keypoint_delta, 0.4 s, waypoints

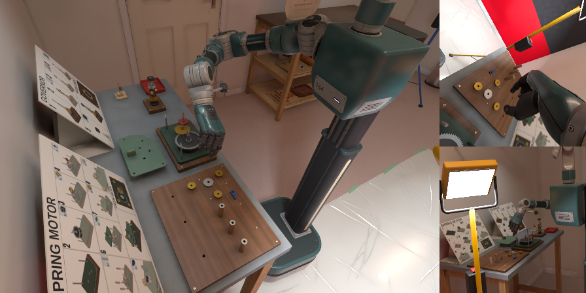R -5 535 535, -24 94 -23, 66 -2 -75, 19, tips 15 23 125, 16 70 126, 6 44 74, -10 40 66, -21 39 60. Base. Camera 671, 5 70 72, 100 -7 0

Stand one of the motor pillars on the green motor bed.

R541516398501501489520502495t500500500i500500500m500500500r500499499l500500500 B500500500
